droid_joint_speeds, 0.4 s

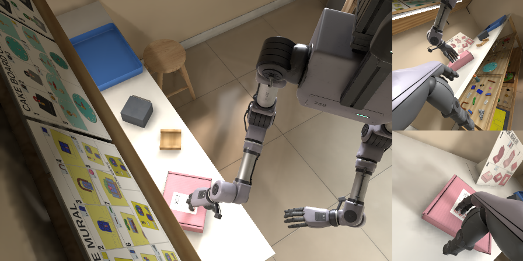R joints -11 -1 76 -30 -67 95, 302 -328 85, -5 20 -98, 10 -97 -20, 82, tips 15 -3 125, 25 94 126, 5 94 126, -15 97 122, -38 94 107. L joints -20 -4 86 59 -70 -104, 212 54 93, 4 -37 -93, -18 91 -37, 96, tips 15 12 123, 26 -104 125, 5 -106 125, -16 -106 122, -40 -102 103. Torso joints 749. Base. Camera 777 -237 1566, -48 -14 -87, -32 95 2

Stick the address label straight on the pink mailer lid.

[0.07, 0.34, -0.11, 0.36, 0.07, -0.08, 0.11, 0.000, 0.000, 0.000, -0.001, 0.003, -0.001, 0.000, 0.001, -0.003, 0.000, 0.000, 0.000, 0.000, 0.000, 0.000, 0.00, 0.00, 0.01, 0.00, 0.00, 0.00, 0.00, 0.000, 0.000, 0.000, 0.000, 0.000, 0.000, 0.000, 0.000, 0.000, 0.000, 0.000, 0.000, 0.000, 0.000, 0.000, -0.001, 0.000, 0.000, 0.000]
